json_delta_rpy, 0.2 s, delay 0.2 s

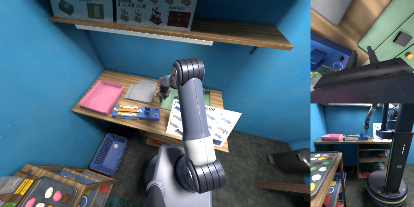R 534 236 882, 1 1 -100, 82 -57 0, 33. Base. Head 14 56. Camera 11 172 1605, 54 14 -83, 24 -97 0

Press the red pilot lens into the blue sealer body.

{"arm": {"position": {"x": 3.2, "y": -59.4, "z": -3.5}, "rotation": {"roll": 0.2, "pitch": 0.1, "yaw": -3.4}}}
